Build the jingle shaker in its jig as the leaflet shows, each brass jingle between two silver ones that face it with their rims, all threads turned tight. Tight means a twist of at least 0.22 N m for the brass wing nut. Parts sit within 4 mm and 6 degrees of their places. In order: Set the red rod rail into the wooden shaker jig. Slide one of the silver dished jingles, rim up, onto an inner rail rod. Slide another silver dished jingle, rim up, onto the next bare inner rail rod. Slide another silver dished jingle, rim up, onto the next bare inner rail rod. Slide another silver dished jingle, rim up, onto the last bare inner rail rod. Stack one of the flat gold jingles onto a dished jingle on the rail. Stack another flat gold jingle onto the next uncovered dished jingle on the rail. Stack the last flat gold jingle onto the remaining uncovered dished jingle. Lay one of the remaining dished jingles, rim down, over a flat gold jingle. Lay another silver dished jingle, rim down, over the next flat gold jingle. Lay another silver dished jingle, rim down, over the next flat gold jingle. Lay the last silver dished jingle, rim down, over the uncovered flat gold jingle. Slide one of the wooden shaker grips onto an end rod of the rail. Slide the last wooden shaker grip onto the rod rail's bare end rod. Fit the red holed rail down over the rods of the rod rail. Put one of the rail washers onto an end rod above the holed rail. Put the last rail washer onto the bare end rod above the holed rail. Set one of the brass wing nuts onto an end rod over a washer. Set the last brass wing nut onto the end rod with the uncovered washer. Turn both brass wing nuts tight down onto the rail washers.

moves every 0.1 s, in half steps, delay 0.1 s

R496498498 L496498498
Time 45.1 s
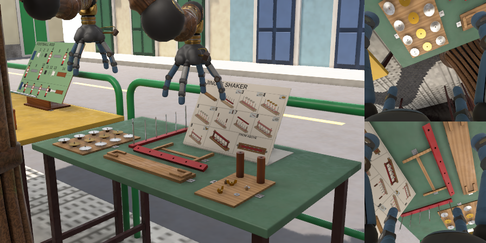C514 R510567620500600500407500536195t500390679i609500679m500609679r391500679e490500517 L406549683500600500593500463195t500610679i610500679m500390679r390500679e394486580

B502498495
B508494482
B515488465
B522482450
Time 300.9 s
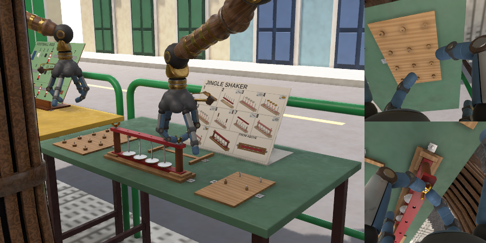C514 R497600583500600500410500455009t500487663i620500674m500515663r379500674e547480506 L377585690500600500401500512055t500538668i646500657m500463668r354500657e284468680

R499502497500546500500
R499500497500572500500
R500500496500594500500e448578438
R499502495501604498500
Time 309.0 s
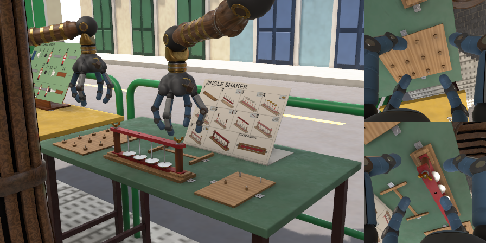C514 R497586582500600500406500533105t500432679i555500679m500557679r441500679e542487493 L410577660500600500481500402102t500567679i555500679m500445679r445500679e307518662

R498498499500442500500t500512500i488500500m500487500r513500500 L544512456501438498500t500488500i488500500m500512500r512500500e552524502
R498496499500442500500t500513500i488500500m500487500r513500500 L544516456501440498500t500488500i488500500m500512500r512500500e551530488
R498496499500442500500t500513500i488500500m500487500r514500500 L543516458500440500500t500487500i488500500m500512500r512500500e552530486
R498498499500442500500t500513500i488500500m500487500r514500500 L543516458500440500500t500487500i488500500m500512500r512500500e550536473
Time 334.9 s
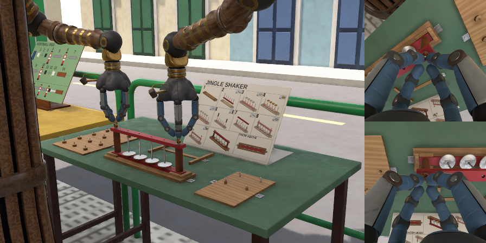C514 R497591583500600500484500599014t500483678i516500679m500516679r483500679e546481500 L436591637500600499412500547013t500517679i516500679m500484679r483500679e346504688

R498498499500390500500 L497500498500418500500
R498498499499390502500 L497500498500418500500
R498498499499392502500e517416595 L498498499502420501500
R498498499500392500500 L498500499502420501500
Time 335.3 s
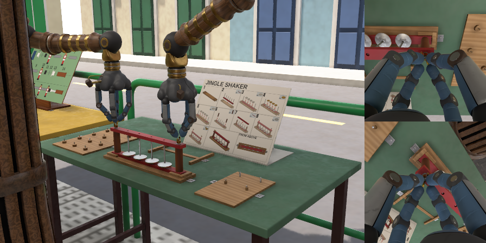C514 R497591583500600500416500554014t500483678i516500679m500516679r483500679e553462517 L435591638500600499401500486013t500517679i516500679m500484679r483500679e338517676

R498498499500390500500 L498500499501418498500
R498498499500394500500 L497498498501420498500
R498496499500400500500e491448573 L497498498502424501500
R497498498498404499500e495476536 L498500499502428501500
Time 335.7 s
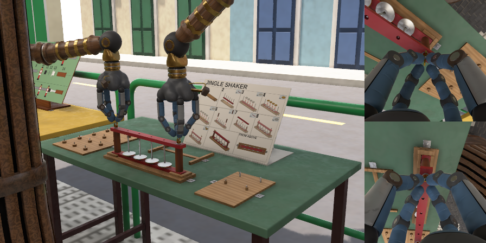C514 R497591583500600501403500475014t500483678i516500679m500516679r483500679e554446537 L436591638500600499427500431013t500517679i516500679m500484679r483500679e334529660

R498500496498404499500e499496511 L499500497500430500500
R499500497500404500500e499502502 L499500497500430500500
R499498497500404500500e499500502 L499500497502430501500
R498498499500406500500e500500500 L498500499502430501500
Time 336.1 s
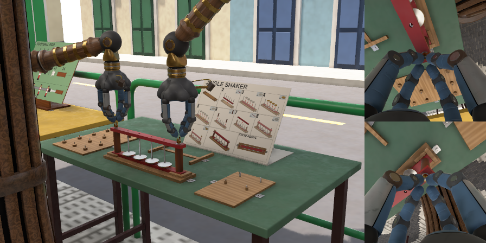C514 R497591583500600500445500416014t500483678i516500679m500516679r483500679e553443542 L436591638500600499474499403013t500517679i516500679m500484679r483500679e333538646

R497498501500406500500e501500498 L497498498502428501500
R497500501500404500500e500502500 L497498498502428501500
R498498499500410500500e499500502 L498498499501434498500e507514463
R498498499500426500500e499500502 L498500499501446498500e504504493
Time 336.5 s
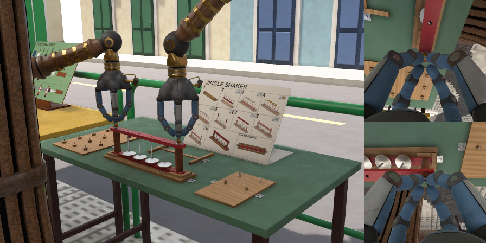C514 R497591583500600500514500401014t500483678i516500679m500516679r483500679e553443541 L436591637500600500528500404013t500517679i516500679m500484679r483500679e334544632

R498502499500448500500e501502498 L497504501502462501500
R497514501500476500500e500518496 L497514501500482500500
R497524498e499532495 L497524498
R497524498e500530493 L497524498
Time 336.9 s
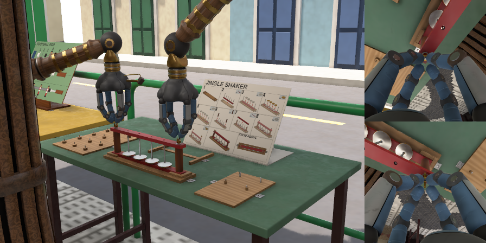C514 R497592583500600500552500415014t500483678i516500679m500516679r483500679e553445541 L436592638500600500555500417013t500517679i516500679m500484679r483500679e334544630

R498518499500508500500e501526487 L498518499500510500500
R498508499500530500500e502532469 L497508501500530500500
R498502499501558498500 L496502500500554500500
R498498499501586498500 L498498499500580500500
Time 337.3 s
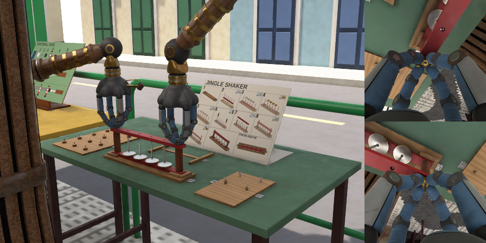C514 R497596583500600500543500410014t500483678i516500679m500516679r483500679e553451536 L436596638500600500546500411014t500517679i516500679m500484679r483500679e333543633

R498498499500604500500t500501500m499500500 L498498499500598500500
R498500499500610500500e486582404 L497500501500606500500
R498500499501610498500 L498500499498608499500
R498500499501610498500t500501500 L497498501498606499500
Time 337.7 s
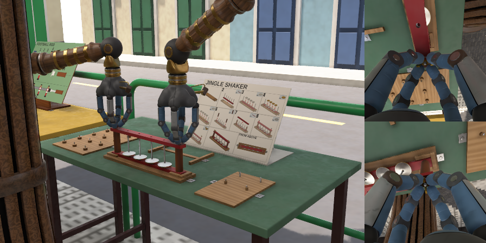C514 R497596583499600500472500404015t500483679i516500679m501517679r483500679e552466517 L436596637499600501480501402015t500517679i516500679m499483679r483500679e333536650

R497500498500606500500 L497498501498602499500
R497500498500598500500t500501500m499500499e458580432 L497498501498596499500t500499499e526434588
R498500499499592497500 L498498499498590499500m501501500e525442569
R498500499499596497500m498500499 L498500499500592500500m502501500e526446559
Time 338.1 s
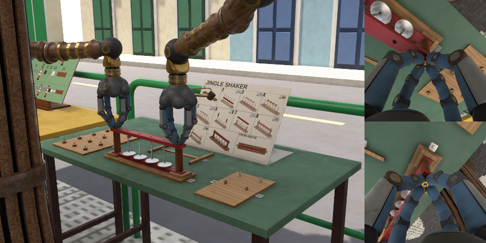C514 R497596583499600500412499453014t500483679i516500679m500517679r483500679e545484500 L436596638500600501417500444015t500517679i516500679m499483679r483500679e337522670

R497500498500604500500 L496500500500600500500t500498499
R497500498500610500500t500501500m498499500e427590447 L497498501500604500500
R496500500501610498500m499498500 L498498499499606502500
R496500500499610497500 L498498499497606501500m501501499
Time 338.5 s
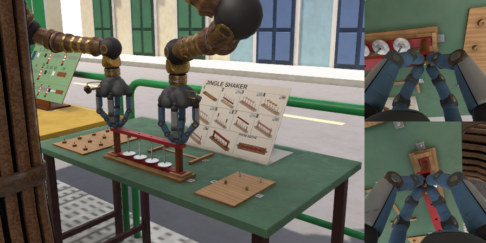C514 R497596583499600500404499529015t500484679i516500679m500518679r483500679e531502487 L436596638500600501401500515015t500517679i516500679m500483679r483500679e344509684

R497500501498610499500e405584473 L498498499497604501500
R497500501500610500500t500501499 L498498499500604500500
R498500499501610498500 L498498499500606500500
R497500498499610497500e398574497 L498498499500606500500t500498500
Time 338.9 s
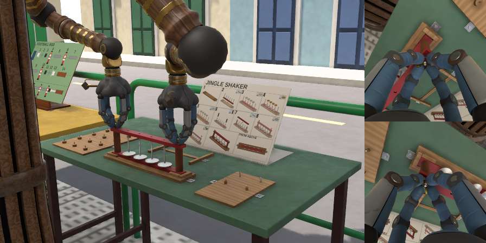C514 R497596583499600500458499591014t500483679i516500679m500517679r483500679e511520479 L436597637500600501442500581015t500517679i516500679m500483679r483500679e357491696

R497500498498610499500 L498498499499604502500m502502499
R498500499498610499500m498498499 L498498499499604502500
R498500499498610499500 L498500499497606501500
R497500501500600500500e433534517 L498500499498602499500
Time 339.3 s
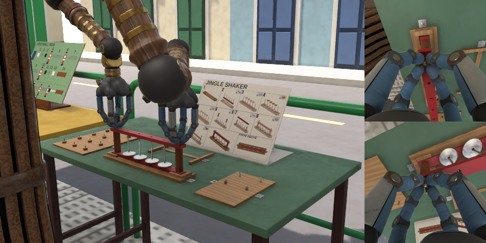C514 R497596583499600500540500592014t500483679i516500679m500517679r483500679e489534479 L436597638500600501518499598014t500516679i516500679m500483679r483500679e373474702

R498500499501588498500e473514510 L498498499500594500500t500499499
R498500499499564497500e500502504 L498498499500582500500e554450494
R498500499498530499500t500500499 L498498499500566500500e515486497
L498498499500544500500e490508501
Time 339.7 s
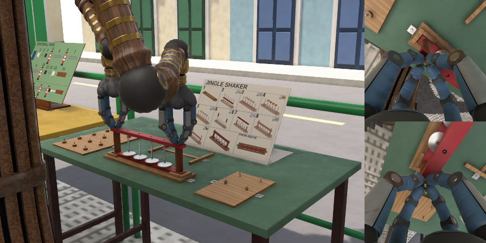C514 R497597583500600500587500549014t500483679i516500679m500517679r483500679e480538480 L436597638500600500578500563014t500516679i516500679m500483679r483500679e387460702

R497498498 L497498498500520500500
hold
Rt500501500 Lt500500499m501502499
hold
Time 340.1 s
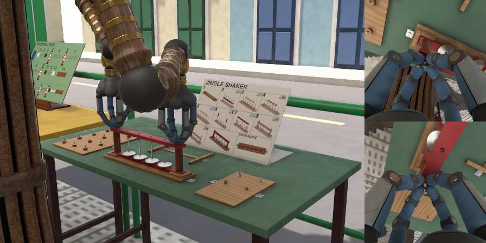C514 R497597583500600500589500546014t500483678i516500679m500517679r483500679e480538480 L436597638500600500589500546014t500516679i516500679m500483679r483500679e386461702

R498492499500494500500e519494499 L498492499500494500500
R498480499500484500500e547480495 L498480499500482500500t500499500
R498472499500468500500e548478497 L498474499500468500500
R498474499500454500500e539482499 L498476499500454500500m500502499
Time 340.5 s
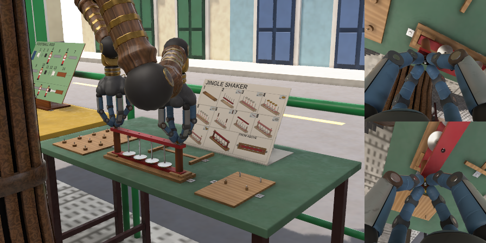C514 R497595583500600500586500551014t500483678i516500679m500517679r483500679e485536480 L436595637500600500586500551014t500517678i516500679m501484679r483500679e385461702

R498482499502434501500m501500500e555472497 L497482498500434500500t500501500m499500500
R498492499500408500500m501501500e585452496 L496492500500408500500t500501501m499499501
R498498499500392500500e603436501 L497498501500392500500
R498498499500390500500 L498500499500388500500
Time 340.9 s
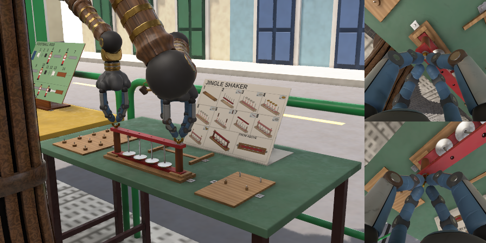C514 R497591583500600500550500587013t500484678i516500679m499516678r483500679e498528479 L435591637500600500550500586013t500517679i516500679m500484678r483500679e374469703

R498498499502388501500 L498500499501388498500
R498498499501388503500e597420523 L498502499501388498500
R498498499499388502500 L497500498500388500500
R498498499500388500500 L497500498500388500500
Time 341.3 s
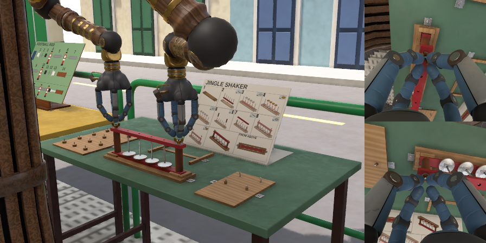C514 R497591583500600500468500595013t500484678i516500679m499517678r483500679e521511482 L436591638500600500468501595014t500517679i516500679m500483679r483500679e357487698

R498498499502388501500 L498500499502388501500
R498498499501388503500e570412551 L498500499502388501500
R498498499499388502500 L498500499502388501500
R499500497500388500500 L498500499503388499500
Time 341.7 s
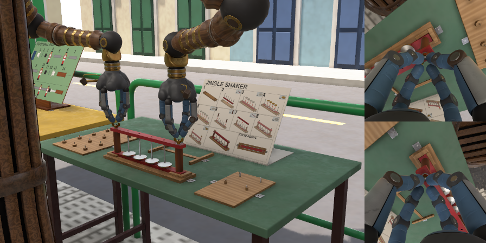C514 R497591583500600500407500537013t500484678i516500679m499517678r483500679e539492492 L436591638500600499407500538014t500517679i516500679m500483679r483500679e344506686

R498498499500388500500 L497500498501388498500
R498498499500388500500 L497500498501388498500
R498498499499388502500e534416577 L497500498502388501500
R498498499499388502500 L498500499502388501500
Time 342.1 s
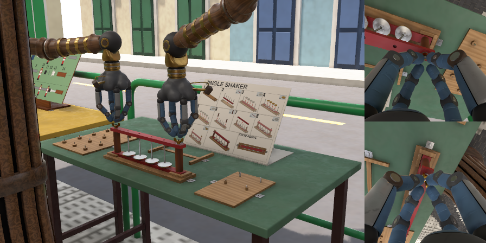C514 R497591583501600500411501454013t500484678i516500679m499517678r483500679e550472508 L435591638500600499411500454014t500517679i516500679m500483679r483500679e335524667

R498498499500388500500 L499500497502388501500
R498498499500388500500 L499500497502388501500
R498498499499390502500 L497500498503390499500
R498498499499392502500 L497498498503392499500
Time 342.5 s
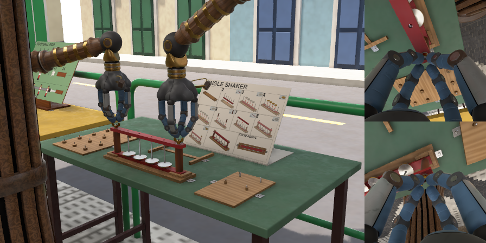C514 R497591583501600500476500403013t500484678i516500679m499517678r483500679e554454527 L436591637500600499476499403014t500517679i516500679m500483679r483500679e333538645

R498496499500404500500e492448571 L498498499500404500500e511524437
R498496499500424500500e496478532 L498500499500424500500e509510473
R497504498500450500500e499502506 L498506499502450501500
R498516499500476500500e500520496 L497516498502476501500
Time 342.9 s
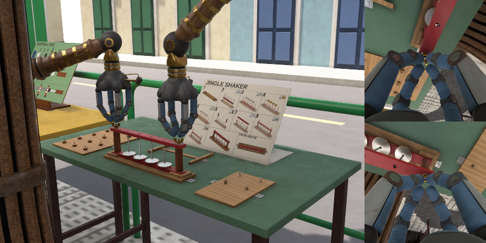C514 R497591583500600500546500411013t500484678i516500679m499517678r483500679e553443541 L436591638500600499546499411014t500517679i516500679m500483679r483500679e334544631

R498524499e500530491 L497522498
R498524499e499530495 L498522499
R498516499500512500500e499530486 L498518499501512498500
R497508501500530500500e503532467 L497508501501534498500
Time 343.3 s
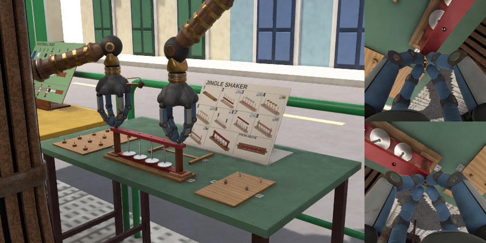C514 R497595583500600500555500417013t500484678i516500679m499517678r483500679e553448540 L436595637500600500555500417014t500517679i516500679m500483679r483500679e333544630

R498500499500548500500e502534455 L496500500500558500500
R497498498500562500500 L497498498498582499500
R497500498500566500500i500501500r501499500e497558429 L498500499498594499500i500502500
R497500501501562498500i500502500e493562427 L498500499500592500500r501499499
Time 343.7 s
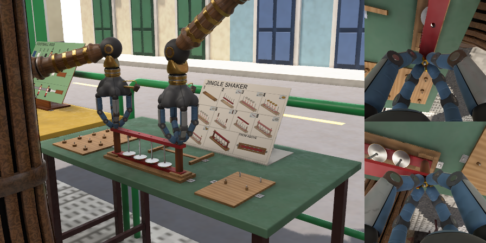C514 R497596583500600500525500403013t500484678i517498679m499517678r482501679e553456530 L435596637500600500517500401014t500517679i517498679m500483679r483501679e332540640

R498498499501558498500 L498500499500584500500i499503500
R498498499500552500500i500502500 L498498499498576499500
R496500500500546500500i499503500 L498498499498568499500r501498499
R497500501501542498500r502498499e489538464 L498498499500562500500i499503499
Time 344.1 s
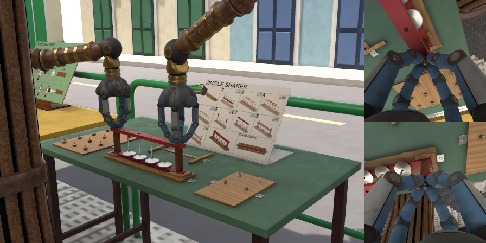C514 R497596583500600500481500402013t500484678i517499679m499517678r482501679e552467517 L436597637500600501454501411014t500517679i517499679m500483679r482501679e333532657

R498500499501532498500r502497499 L498500499500556500500
R497500498500516500500 L498498499498550499500i499503499r502498499
L496498500497538501500
R498498499 L497498501500520500500i499503500
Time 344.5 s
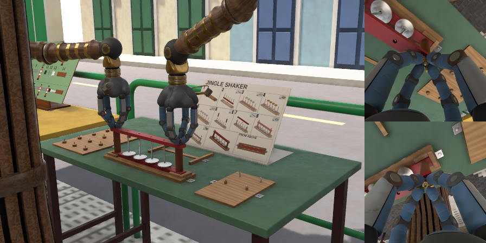C514 R497597583500600500458500409013t500484678i517500679m499517678r483501679e550473511 L436597637500600500421500439014t500517679i517499679m500483679r482501679e336524668

hold
Ri498502499r502497499 Li498503499r503498499
L497500498
R498500499501508498500 L497500498500506500500i498503499
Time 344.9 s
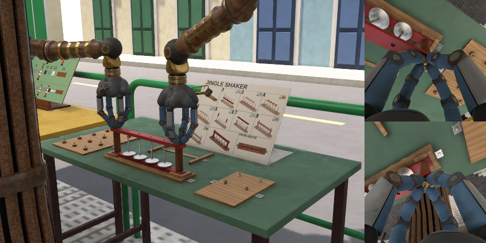C514 R497597583500600500459500409013t500484678i517500679m499517678r483500679e550473511 L436596638500600500416500446014t500517679i517500679m500483679r483500679e337522670

R498500499500522500500 L498498499500522500500
R498498499500534500500 L498498499500536500500
R498498499500540500500 L498500499500540500500
R498498499500540500500 L497500498500540500500r503498499
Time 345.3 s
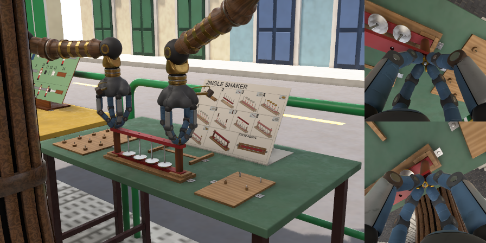C514 R497597583500600500446500416013t500484678i517500679m499517678r483500679e549476508 L436597637500600500409500460014t500517679i517500679m500483679r483500679e338519674

R498500499500538500500r503498499 L498498499500538500500
R498500499501538498500i498503499e481536473 L497498501499538502500
R498498499501540498500 L498500499497538501500i498503499
R498498499500532500500r503497498 L498500499498532499500
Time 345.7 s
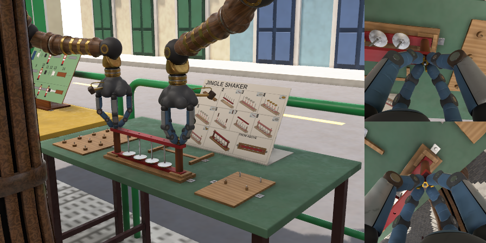C514 R497597583500600500423500436013t500484678i517500679m499517678r483500679e546482501 L436597638500600500401500488014t500517679i517500679m500483679r483500679e342513680

R497500498500516500500 L497498498
L497498498500504500500
Ri498502498
R498498499 Lr503498498
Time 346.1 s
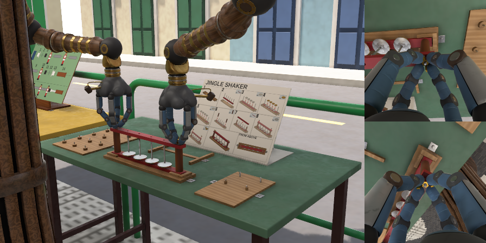C514 R497597583500600500415500448013t500484678i517500679m499517678r483501679e543486498 L436596637500600500400500502014t500517679i517500679m500483679r483500679e343510683

R498498499500508500500 L497500501500508500500
R498498499500522500500 L497500501500524500500i497503498
R498498499500534500500i498503499 L498498499500534500500
R498498499498540499500r504496498 L497498498500538500500
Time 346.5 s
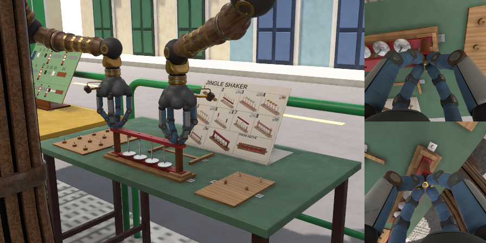C514 R497597583500600500411500454013t500484678i517500678m499517678r483501679e542487497 L436597638500600500401500511014t500517679i518499679m500483679r483500679e344509685

R498498499498540499500 L497498498500540500500e524464527
R498498499501540498500 L498498499500540500500r503497498
R498498499501538498500i497503499e472536477 L497498501500540500500i497505498
R498498499500538500500 L498498499500538500500i496505498r504496498
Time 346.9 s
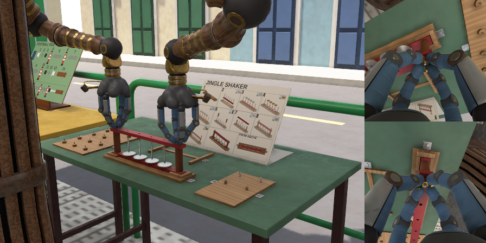C514 R497597583500600500402500483013t500484678i517500679m499517678r483501679e538494492 L436597638500600500408500539014t500517679i518499679m500483679r483501679e349502690

R498500499500532500500 L498498499500530500500
Ri497504499r504495498 L498498499498516499500
Rr505494498 Li496506499
R498498499500502500500
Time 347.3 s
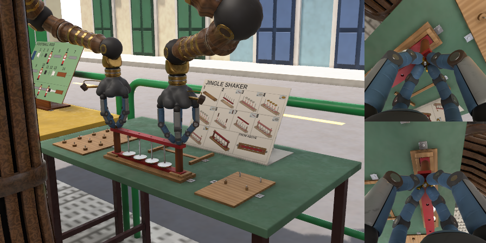C514 R497597583500600500400500504013t500484678i517499679m499517678r483501679e533499488 L436597637500600500418500558014t500517679i517499679m500483679r482501679e352497693

Ri496505499 Li496506498r505495498
hold
R498500499500508500500 L498500499500508500500i496507498
R498500499500524500500i496505498r505493497 L498500499500524500500r505494498
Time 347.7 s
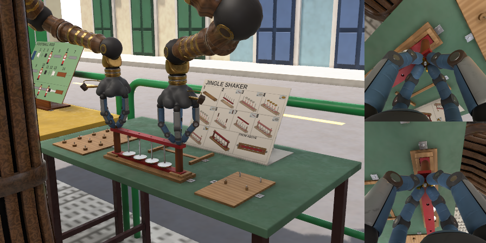C514 R497596583500600500400500504013t500484678i517499680m499517678r483501679e533499488 L436597637500600500418500558014t500517679i517499679m500483679r482501679e352497693

R498500499501536498500 L496498500500536500500r505494498
R498500499499538497500 L496498500500540500500i496506498
R498500499500540500500 L498500499500540500500
R498500499500540500500r506492497 L498500499500540500500r506494497
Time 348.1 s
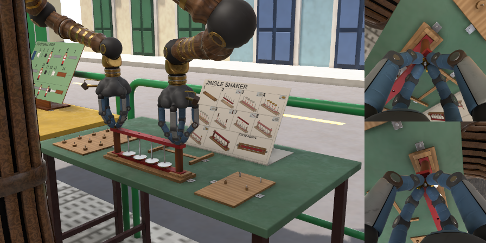C514 R497596583500600500403500526013t500484678i517500679m499517678r483501679e529504486 L436597637500600500433500575014t500517679i517499679m500483679r482501680e356492696

R498498499500540500500e466534487 L498498499500540500500
R498498499500540500500i496505497 L498498499500540500500
R498500499501532498500 L498500499500532500500i495508497r506493497
R498500499499516497500r506492497 L497500498500516500500
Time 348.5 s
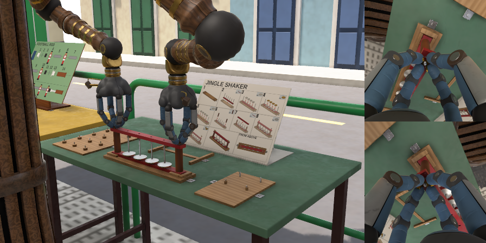C514 R497596583499600500416499554013t500484678i517499679m499517678r483501679e522511482 L436597637500600500458500591014t500517679i517499679m500483679r482501679e361486698

Ri495507497r506491497 Li495509497
Rr506490497 L497498501500502500500r507492496
Ri494508497 Lr507491496
Li495510497
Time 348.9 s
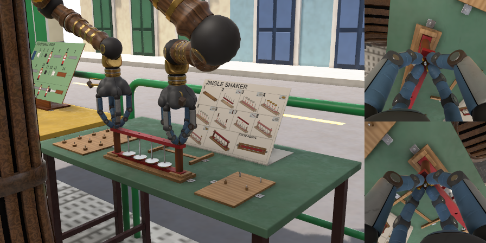C514 R497597583500600500419500559013t500484678i518498679m499517678r483502679e520512482 L436596638500600500464500593014t500517679i517498679m500483679r482502679e363484699

R497498498500508500500r506489497 L497500498500508500500i494510497r507491496
R497498498500524500500 L497500498500524500500r507490496
R498498499500536500500i494509498r506489497 L498498499500536500500i494510497
R499498497500540500500i494509497 L498498499500540500500r507491496e533464510
